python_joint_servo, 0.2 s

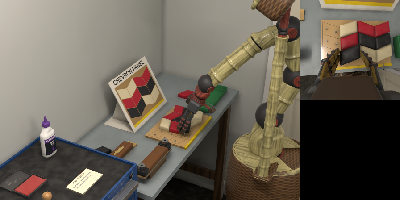R joints -31 -24 30 129 -31 32 51, 396 131 66, 39 -8 -92, 5 -99 11, 73. Torso joints 26. Camera -486 1854 1268, 47 -74 -49, -85 -53 0
arm.servo_j([-0.540, -0.421, 0.520, 2.243, -0.548, 0.554, 0.898])
arm.gripper.move(0.073)
torso.move(0.026)

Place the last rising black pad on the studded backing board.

arm.servo_j([-0.538, -0.407, 0.540, 2.239, -0.563, 0.534, 0.907])
arm.gripper.move(0.062)
